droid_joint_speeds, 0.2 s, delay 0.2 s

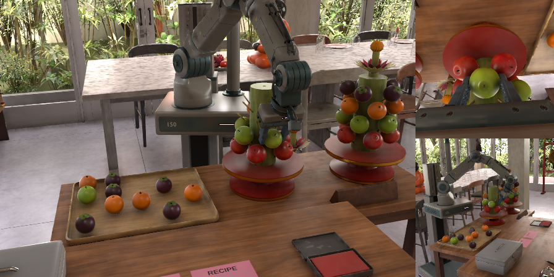R joints -40 46 -14 83 15 81 2, 469 270 183, -45 -15 -88, 33 -95 -1, 51. Torso joints 513. Base. Camera 1507 182 590, -93 -8 -37, -8 100 -2

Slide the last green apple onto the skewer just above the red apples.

[0.00, 0.01, 0.00, -0.03, 0.00, 0.02, 0.00, 0.37, 0.000, 0.000, 0.000, 0.00]
